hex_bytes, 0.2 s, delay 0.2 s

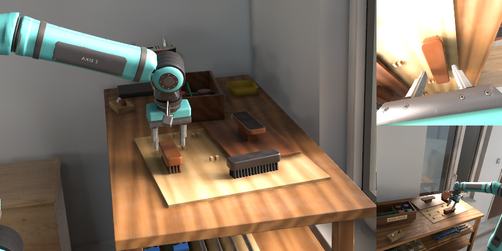R -91 597 1588, -7 95 30, -98 0 -21, 62. Base. Camera 1472, -2 33 94, 100 7 0

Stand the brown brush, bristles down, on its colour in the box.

80D800826800800800708800800800
